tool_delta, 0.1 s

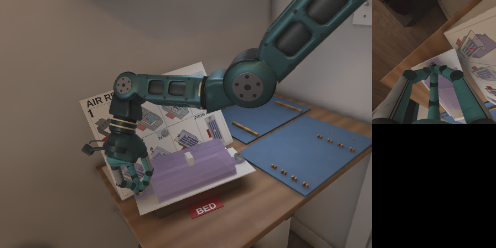R -176 438 493, 5 100 2, 57 -4 82, 0, tips 0 -7 153, 6 4 154, -7 4 153. Base. Camera 525, -6 49 87, 99 12 0

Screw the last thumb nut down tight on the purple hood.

R500500509500500514501t500509496i489494494m509495495 B500500500
